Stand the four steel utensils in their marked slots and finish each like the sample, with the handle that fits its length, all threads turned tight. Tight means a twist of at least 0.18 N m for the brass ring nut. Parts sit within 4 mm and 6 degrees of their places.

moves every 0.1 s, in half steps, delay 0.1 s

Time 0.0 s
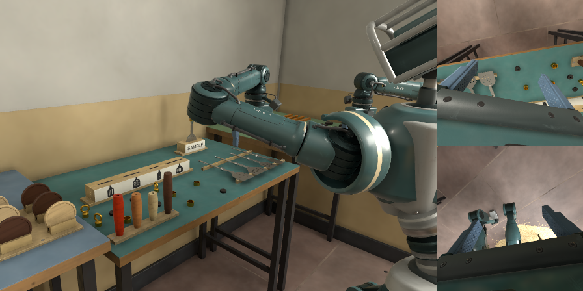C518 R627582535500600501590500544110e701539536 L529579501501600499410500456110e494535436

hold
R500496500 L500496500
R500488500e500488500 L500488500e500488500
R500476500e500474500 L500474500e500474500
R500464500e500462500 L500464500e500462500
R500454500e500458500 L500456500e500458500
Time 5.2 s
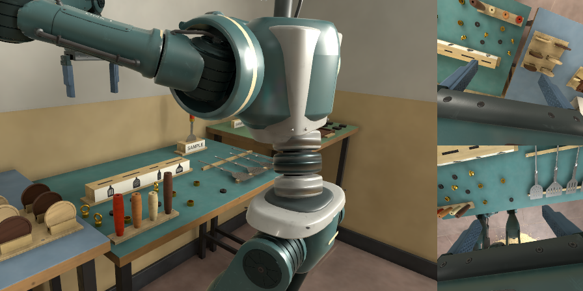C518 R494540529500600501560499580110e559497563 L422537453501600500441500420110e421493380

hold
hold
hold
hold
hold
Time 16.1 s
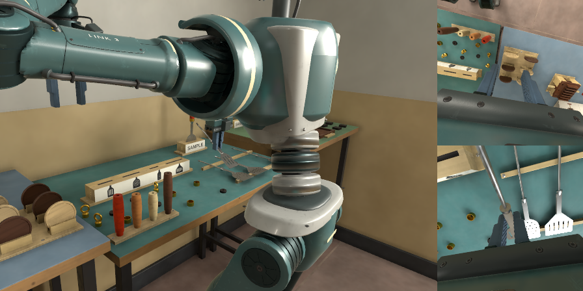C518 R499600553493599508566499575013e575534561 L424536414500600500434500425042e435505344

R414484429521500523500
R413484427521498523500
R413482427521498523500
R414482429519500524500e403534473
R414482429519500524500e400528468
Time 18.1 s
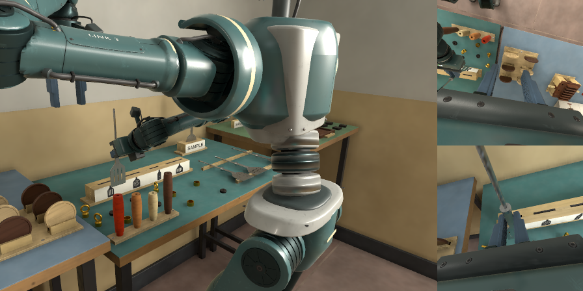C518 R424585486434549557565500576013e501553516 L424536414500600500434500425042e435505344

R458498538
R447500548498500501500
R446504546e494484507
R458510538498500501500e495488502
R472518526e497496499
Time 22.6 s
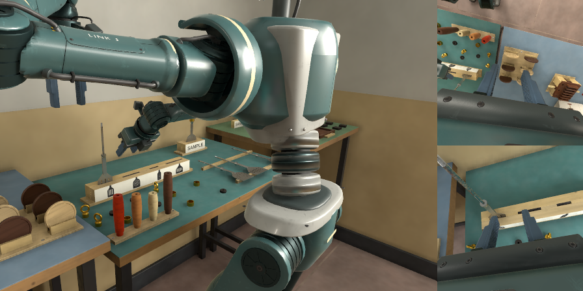C518 R430588501446570546565501576042e510551531 L424536414500600500434500425042e435505344

R599510561473502468500e580496567
R600512563475500468500e584492561
R598516564475500468500e588490555
R598516564473502468500e589486548
R596516564472502466500
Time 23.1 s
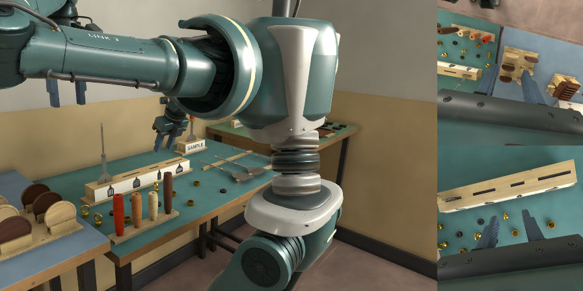C518 R456590517469591526565500576042e531549549 L424536414500600500434500425042e435505344

R596518564472500466500
R596520564473500468500
R596520563474500470500
R594522563474500470500
R591524562473502468500
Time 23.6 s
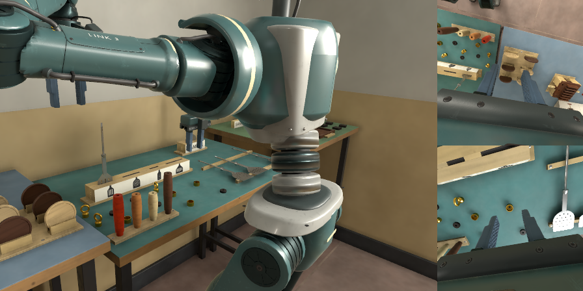C518 R483595535498600502565500576042e555545558 L424536414500600500434500425042e435505344

R590528561475502468500
R590534559475500469500
R586546556474500470500
R574554548476500471500
R549554531481500478500e486512498
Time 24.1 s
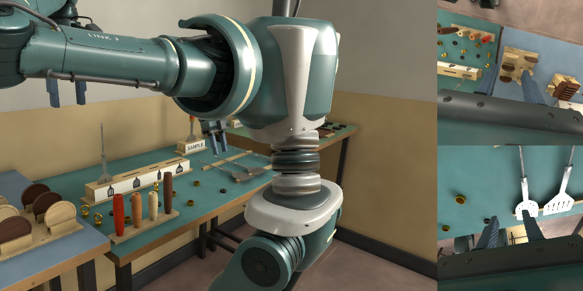C518 R507604552526594477566500575042e566542559 L424536414500600500434500425042e435505344

R524548514489500485500
R509528505497498493500
hold
R498500501500500500500
hold
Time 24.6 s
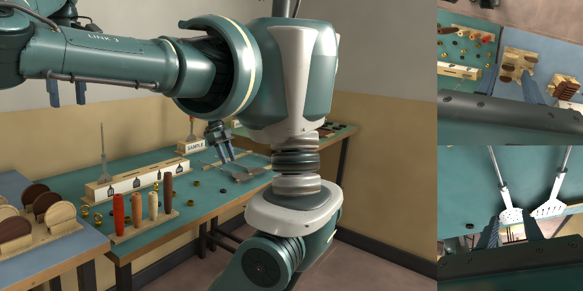C518 R514614556537587469565499576042e564545558 L424536414500600500434500425042e435505344

hold
R498524501
R498546501501502502500
R500554500
R500548500
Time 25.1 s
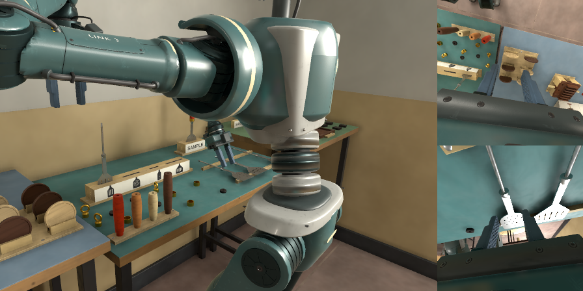C518 R514619556537587468566500575042e562547557 L424536414500600500434500425042e435505344

R500530500
hold
hold
hold
R500500500500500500460
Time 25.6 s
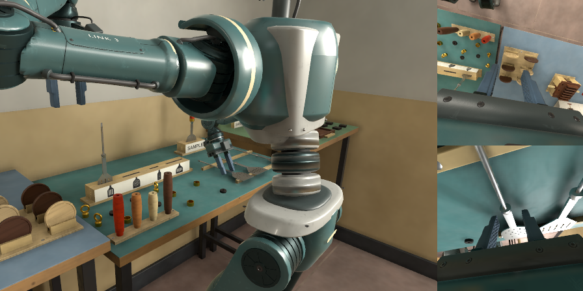C518 R514626557537587468566500575042e561550556 L424536414500600500434500425042e435505344

R500500500500500500460
R500500500500500500460
hold
hold
hold
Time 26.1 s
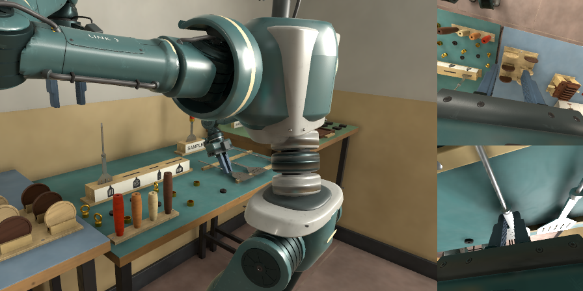C518 R514626557537588468566500575014e561550556 L424536414500600500434500425042e435505344

hold
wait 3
R500476500
R497452497503500503500
R481436487516500517500
R462432473527500532500
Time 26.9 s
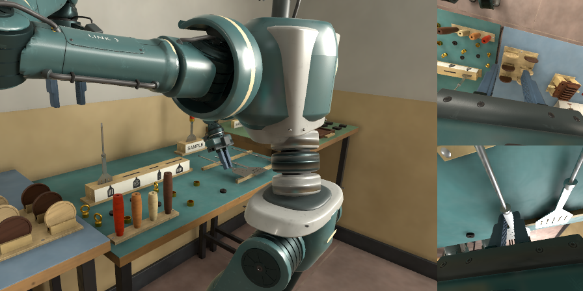C518 R513619556534589471566499575013e563548557 L424536415500600500434500425042e435505344

R446436456532500538500
R434444444535500539500
R426454437536500541500
R422462434536500541500e479508498
R423466431536498541500e463520495
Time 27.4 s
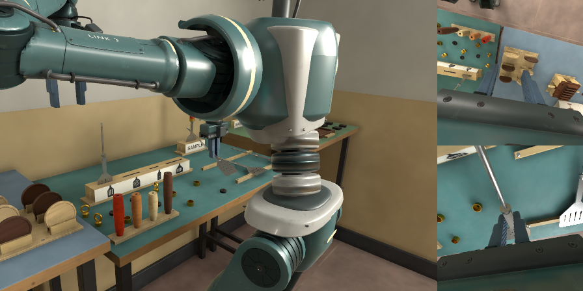C518 R496604542498600502566499575013e570543559 L424536414500600500434500425042e435505344

R422468432537498543500e449532488
R422468432537500543500
R421466430536500541500
R421466430536500541500
R421464430537500543500
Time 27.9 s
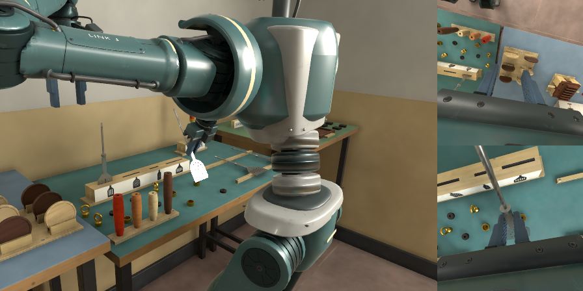C518 R475595523461585534566500575013e555552554 L424536414500600500434500425042e435505344

R423462431537500543500e407538447
R427462434536500541500e409528444
R442468447528500534500e428518451
R459476461519500524500
R478486481510500513500
